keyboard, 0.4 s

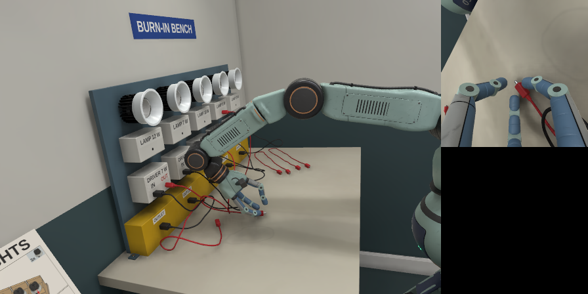R 62 466 924, 66 75 -1, -75 66 1, 28, tips 0 -22 146, 19 11 147, -19 11 146. Base. Camera 1298, -3 27 96, 99 13 0

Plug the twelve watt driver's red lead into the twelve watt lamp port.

> f10 w1 x8 thumb 0 5 0 index -4 -2 0 middle 4 -2 0
